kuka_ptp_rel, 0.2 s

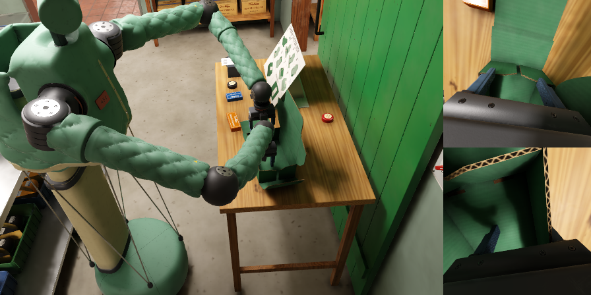R joints 75 12 -108 88 77 -70 -26, 698 128 16, -3 -1 -100, -96 -28 3, 77. L joints 78 55 -104 109 74 -70 -15, 689 290 93, 1 0 -100, 96 28 1, 88. Torso joints 852. Base. Camera 749 -1007 1263, -14 70 -70, 99 13 -7

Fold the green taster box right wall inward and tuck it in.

R: PTP_REL {A1 0.34, A2 0.37, A3 0.14, A4 0.92, A5 -0.06, A6 -0.13, A7 -0.16}
R: GRIP(75.4)
L: PTP_REL {A1 0.04, A2 -0.06, A3 -0.08, A4 0.04, A5 -0.42, A6 -0.12, A7 0.27}
L: GRIP(77.0)
